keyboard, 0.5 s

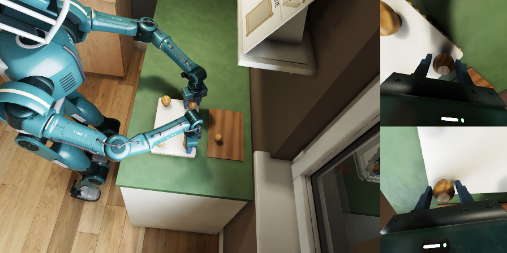R 113 1118 586, 1 100 0, -10 0 99, 56. L 130 1118 805, 0 100 -1, 92 1 38, 56. Base. Camera 1165, 9 85 52, 99 -11 0

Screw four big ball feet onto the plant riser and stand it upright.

R> k1 q60 L> q60
